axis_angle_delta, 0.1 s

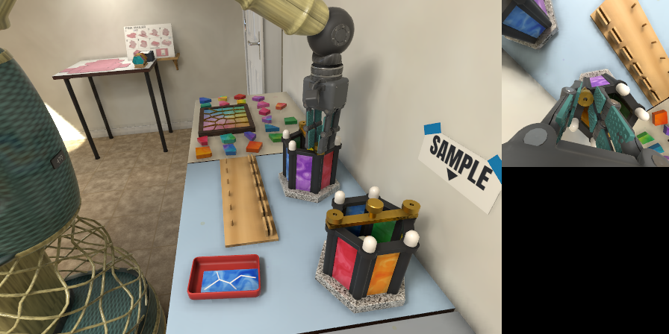R 862 -118 172, -1 0 -100, -56 83 0, 23. Camera 650 -689 480, 7 84 -53, 99 -11 -5

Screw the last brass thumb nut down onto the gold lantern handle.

position: 0.0 0.0 0.0; rotation: -0.34 -0.61 -0.72 0.7; gripper: 3.6
